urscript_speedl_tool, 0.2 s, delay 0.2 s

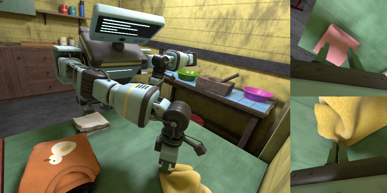R 115 406 335, 1 100 1, -26 1 -96, 4. L 96 335 762, 0 100 0, -45 0 -90, 49. Base. Camera 1203, 5 41 91, 99 -12 0

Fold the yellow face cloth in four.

speedl(in_tool([-0.016, -0.016, -0.070, 0.01, 0.09, 0.04]), a=5) # right
rq_move(246) # right
speedl(in_tool([0.061, -0.013, -0.041, -0.19, -0.01, 0.43]), a=5) # left
rq_move(141) # left
set_base([0.000, 0.000, 0.00])
